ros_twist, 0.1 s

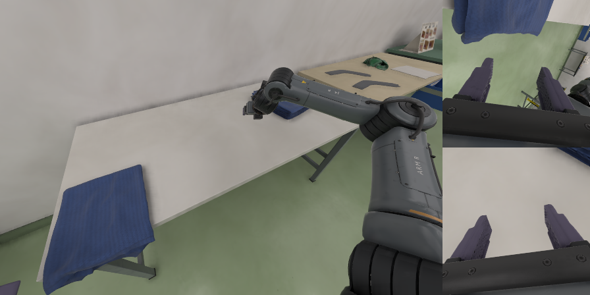R 570 -596 936, 54 -51 -67, -68 -73 0, 78. L 501 267 908, -20 -76 -62, -16 -60 79, 65. Base. Head -43 46. Camera 219 -55 1332, 51 -47 -72, -68 -73 0

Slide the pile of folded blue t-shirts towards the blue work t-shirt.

right_twist: {linear: {x: -0.019, y: -0.189, z: -0.004}, angular: {x: -0.08, y: -0.08, z: -0.09}}
right_gripper: {position: 0.079}
left_twist: {linear: {x: 0.000, y: 0.000, z: 0.000}, angular: {x: 0.00, y: 0.00, z: 0.00}}
left_gripper: {position: 0.065}
cmd_vel: {linear: {x: 0.000, y: 0.000}, angular: {z: 0.00}}
head: {pan: 0.00, tilt: 0.00}
